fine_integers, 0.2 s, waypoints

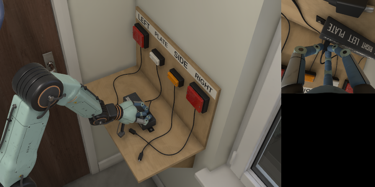R 520 139 64, 84 6 -53, -3 100 7, 5, tips 0 -21 145, 6 2 147, -3 2 145. Base. Camera 108 -615 1109, 31 60 -73, 89 -46 0
51952,13857,6405,74,21350,865,464,0,-2122,14494,605,172,14672,-284,197,14544,0,0,0

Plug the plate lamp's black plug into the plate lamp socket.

52117,13924,5258,88,21424,887,4943,0,1357,12201,-3667,-2127,9582,3715,-2096,9652,-60,-4,-1
